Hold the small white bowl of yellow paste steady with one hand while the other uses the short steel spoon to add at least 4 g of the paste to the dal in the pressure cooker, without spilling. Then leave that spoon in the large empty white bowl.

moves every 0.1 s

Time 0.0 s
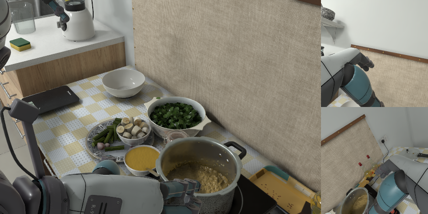C534 R496588333522554581594512467119t521486652i530630654m506630655e410640234 L434562486581559507478541412119t521513652i530370654m506370654e336623523

hold
R497502503502499498500 L501501499501501500500t500497501i500503501m500504500
R492504508504498496500 L502503498503503501500t500493501i500507501m500507500
R485509516509496493500 L504506496506505503500t500490501i500510501m500510500
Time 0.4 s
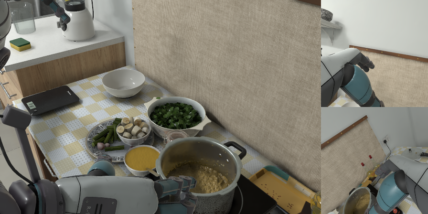C534 R494589336523549584595509469119t521486652i530630654m506630655e409643234 L435562486580560507475544414112t522508653i530376655m506375654e335624523

R477514525514493489500 L506509494508508504500t500489500i500510500m500511500
R469519532519490486500 L508512492511510505500t500490500i500510500m500511500
R463521538522488485500 L510515490514513505500t500490500i500510500m500511500
R461523542525485488500e467578529 L512517489515515505500t500489500i500511500m500511500
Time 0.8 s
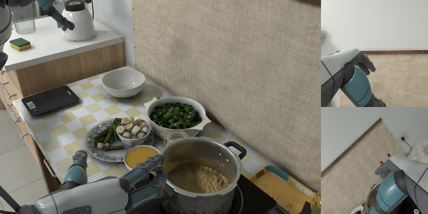C534 R480596351516520597599496485119t521486652i530630654m506630655e400668237 L439568482576565506458556429086t522496653i530389655m506389654e332628523

R460524545527483491500e466575536 L512519488516516506500t500489500i500510500m500511500
R462524544527482496500e466564536 L513520487518516506500t500488500i500510500m500511500
R464524542527481501500 L514520486518516505500t500489500i500511500m500511500
R467522539526480506500 L514520485518517505500t500490500i500511500m500511500
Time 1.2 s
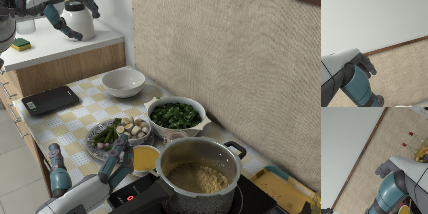C534 R463605369490482598599493509119t521486652i530630654m506630655e386695252 L444577476571570507438567458059t522482653i530403655m506403655e327633522

R470524537524480511500 L513521485519517504500t500491500i500511500m500511500
R474524535522481515500 L513521485519516504500t500491500i500511500m500511500
R478524532520482518500 L513521485519516504500t500491500m500511500
R481523528519482521500 L514521485520516503500t500491500i500506500m500505500e491498500
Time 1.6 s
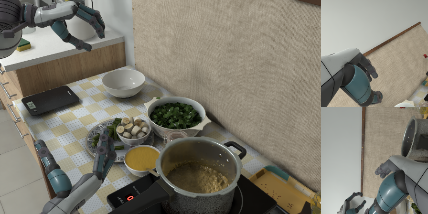C534 R451614383473448581593509537119t521486652i530630654m506630655e376708264 L450586470569572512428569495035t522471653i530415655m506416655e324635522

R483523526517482523500e479522526 L513522484521515502500t500501500i500502500m500501500
R486523524516483524500e481516518 L512522484521515502500t500493498i500509498m500503499
R490525521514485526500e478517520 L512522483521515503500t500499500i500502500m500502500
R492525520513485527500e475518523 L512523483521514503500t500496500i500501500
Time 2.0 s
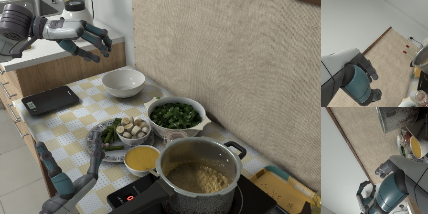C534 R446623392481422559573529562119t521486652i530630654m506630655e367717275 L456596463569569521428562533027t522467653i530420654m506419654e322632522

R492525519513485527500e477515519 L511522483521514502500t500493499i500504499m500502499
R494524517512487528500e480511513 L510522484521514502500t501482495i500512496m500507497
R497525516511487529500e484508507 L510523484522514502500t500501500i500499500m500501500
R498524515511488529500e491504500 L509522483522514502500t500506502m500498502
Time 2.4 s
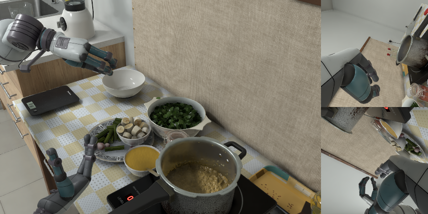C534 R445633399508409541542541581119t521486652i530630654m506630655e357723282 L461605456572563529437543564015t522459651i530424653m506422653e324628523

R500525515511489529500e497500494 L509522483521514503500t499510503m500496502
R501524514510489529500e505496487 L508522482521514503500i500497501
R503523514509490530500 L508523483521514503500m500499500
R504522514509491530500 L508523482521514503500
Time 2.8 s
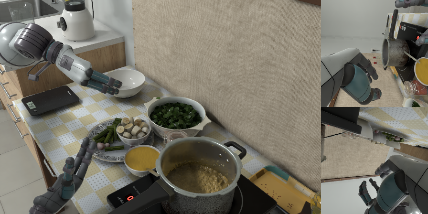C534 R447644405543415531510538592119t521486652i530630654m506630655e358722278 L464615449576556533451516586026t521465653i530419655m506419655e330623524

R505521514509492530500 L508522482521515503500
R506521516508493531500 L507522482521515503500
R508520516507495532500 L507522482520515503500
R509518518507496533500 L508522481520516504500
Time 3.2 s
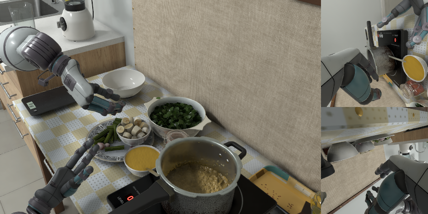C534 R452654411575439526487524596119t521486652i530630654m506630655e372714272 L468624440581549532472485595026t521465653i530419655m506419655e338618524

R509516520506497533500 L508521481520516504500
R510514522506500533500 L508521481520516503500
R511512524506502533500e530484525 L508521481519517504500
R511510526505504532500e527487534 L509520480519517504500
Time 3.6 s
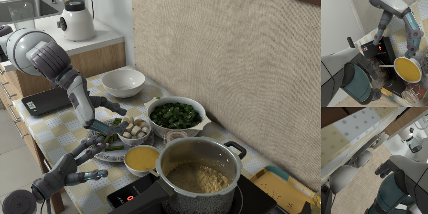C534 R458662421596480520480505598119t521486652i530630654m506630655e385707279 L472633432586545525497455589026t521465653i530419655m506419655e351612522

R512507527504506531500 L509520480519517503500
R511506526504507529500 L509521480518516503500
R509504524503507525500e514490543 L509521480517516503500
R507503518502506519500e517485530 L510522480515514503500
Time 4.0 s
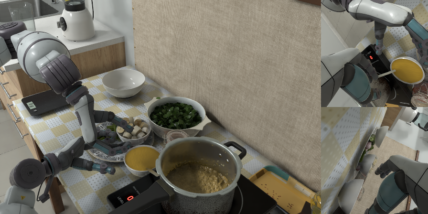C534 R462666431598518510491494599119t521486652i530630654m506630655e392703298 L476643422589543515520433572026t521465653i530419655m506419655e365607519

R506501512501504513500e516485519 L511522481512512502500
R503501507501502508500e510491510 L510523483509509502500
L509523485507506502500
L508522487504504501500e521500492
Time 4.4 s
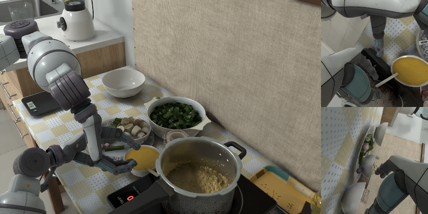C534 R463667434596528507495492600119t521486652i530630654m506630655e396699303 L481653415590543510530425559026t521465653i530419655m506419655e378604514

L507520489502502500500e515503494
L505515493501501500500e510502495
L504510495e507500496
L502506497e504500498
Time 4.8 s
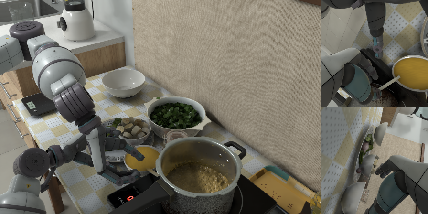C534 R463667434596528508494492600119t521486652i530630654m506630655e397699303 L483659412590543509531424558026t521465653i530419655m506419655e383605511

Le501501499
hold
hold
L501500500
L503502498
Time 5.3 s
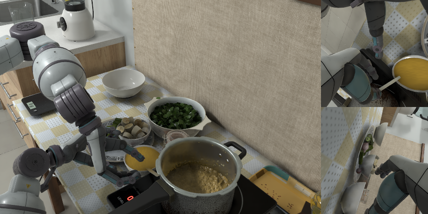C534 R463667434596528508494492600119t521486652i530630654m506630655e397699303 L484659412590543509531424558026t521465653i530419655m506419655e383605511

L506506497500499500500
L511511495500498500500
L515513494500497500500
L516511495500497500500
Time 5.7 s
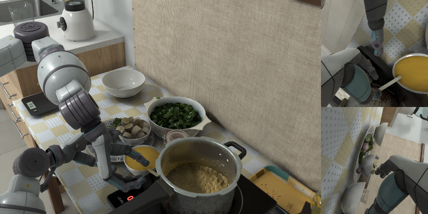C534 R463667434596528508494492600119t521486652i530630654m506630655e397699303 L488663410589543512529424559026t521465653i530419655m506419655e388604508

L516509498
L514506502500499500500
L512503504
L509501503
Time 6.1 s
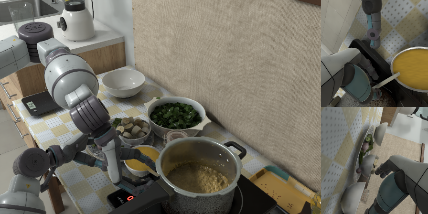C534 R463667434596528508494492600119t521486652i530630654m506630655e397699303 L494666410589544513528425559026t521465653i530420655m506419655e392604506

L506501502
L503501501i500498500
hold
hold
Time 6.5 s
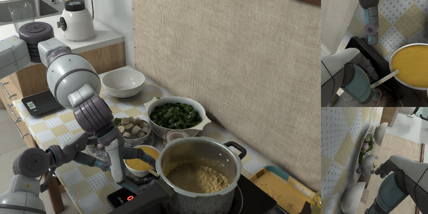C534 R463667434596527508494492600119t521486652i530630654m506630655e397699303 L496666411589544513528425559026t521465653i529420654m506419655e393604506

R503502500e505495497 Lt500496500i500502501m500504500
R506504500e510491494 Lt500495500i500503501m500505500
R511507500e514486490 Lt500495500i500504500m500505500
R514511501e517482488 Lt500495500i500507500m500506500
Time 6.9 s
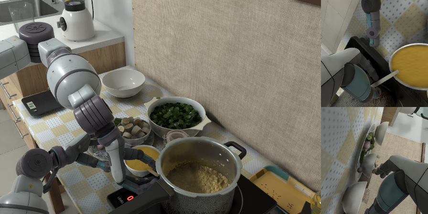C534 R466669434596527507495492600119t521486652i530630654m506630655e400696301 L496666411589544513528425559018t521461653i529423655m506423655e393604506

R517511500e517480488 L500499500t500496500i500507500m500506500
R517511500e512487492 Lt500496500i500506500m500506500e500504500
R516509501e506493497 Lt500496500i500507500m500506500
R514508501e502497500 Lt500495500i500507500m500506500
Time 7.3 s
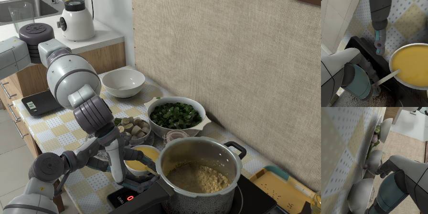C534 R473673434596527507495492600119t521486652i530630654m506630655e405690297 L496666411589544513528425559006t522456653i529430655m506430655e393605506

R512504501e502497501 Lt500495500m500505499
R510503500499500500500e503497501 Lt500495500
R510501500e503497501 Lt500493497i500507497
R509501501 Lt501485494i500511495m500504497
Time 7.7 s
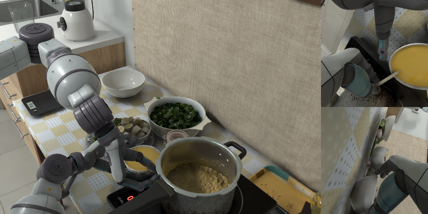C534 R478674434596527507495493600119t521486652i530630654m506630655e406689298 L496666411589543513528424559000t522454654i530435655m506434655e393605506

R507501501 Lt502479491i499515493m500507496
R504501501 Li499514494
R502500500 Lt502480493m501506498
hold
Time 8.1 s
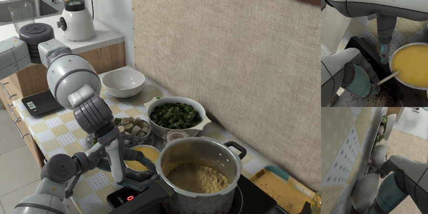C534 R480675435596528507495493600119t521486652i530630654m506630655e407688298 L496666411589543513528425559000t521453653i529436654m505435654e393605506

hold
hold
Rt500503501m500497500
R500500500t500506501m500493500
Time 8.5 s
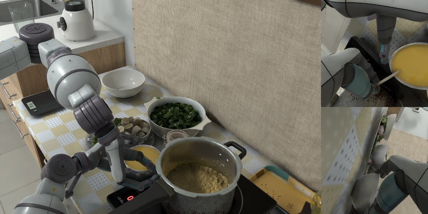C534 R480675435596528507495493600119t521487652i530630653m506630654e407688298 L496666411589543513528425559000t521453653i529436654m506435654e393605506

Rt500510501m500490500
Rt500501500i500498501m500501500
Rt500498500i500497501m500504500
Rt500502501i500492502m500499500
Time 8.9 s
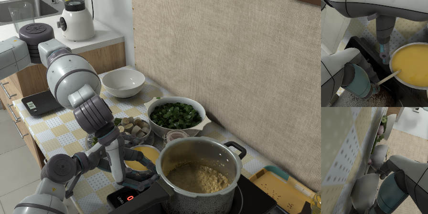C534 R480675435596528507494493600116t522491653i530629654m506626655e407688298 L496666411589543513528425559000t521452653i529436654m506435654e393605506

Rm500496500
hold
Ri500498500
hold
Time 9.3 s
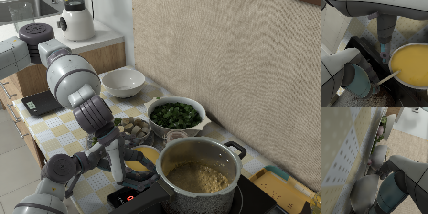C534 R480675435596528508494493600113t522490653i530625655m506623655e407688298 L496666410589543513528425559000t521453653i529436654m506435654e393605506

hold
L499500501501501499500
L497499501503501498500
L494498500506502495500
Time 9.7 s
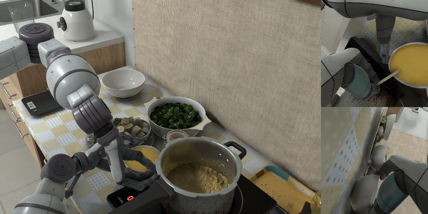C534 R480675435596528508494493600113t522490653i530625655m506623655e407688298 L495665411590542513527423558000t521453653i529436655m506435654e393605506

L492498499509504493500
L490497497512504492500
L489495495515504492500
L489491491516504492500t502480492i500515494m500503498
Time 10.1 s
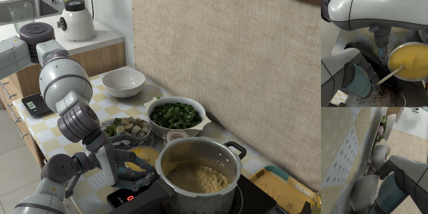C534 R480675435596527507494493600113t522490653i530624655m506623655e407688298 L491663409595529514521412542000t522453653i529435655m506437654e394604505

L489486490517504493500e516495488
L491479489516503494500e517493488
L493472490514503494500
L494468490512503495500
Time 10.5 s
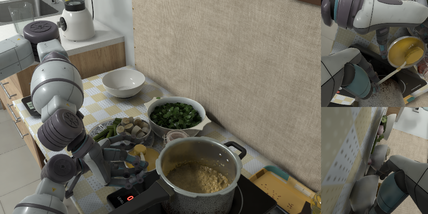C534 R480675434596528507495493600113t522489653i530623656m506623655e406688298 L488654405598516513513403519000t522452653i530435655m506436654e400600501

L496469492510502497500
L498476494506502498500
L499485497504501499500
L499493499502500499500
